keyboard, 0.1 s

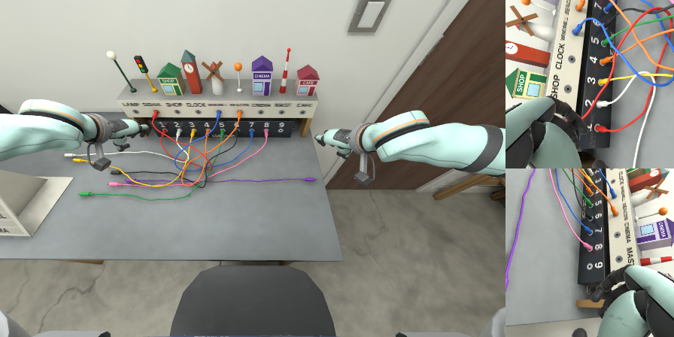R 224 374 312, 29 91 30, -72 0 70, 22, tips 13 15 90, 14 64 91, 5 36 62. L -346 371 341, -34 91 24, -56 1 -83, 22, tips 13 -15 90, 13 -64 91, 5 -37 63. Base. Head 0 46. Camera 502, 0 83 55, 100 0 0

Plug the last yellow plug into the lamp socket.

R> x1 L> a26 f4 w2 q5
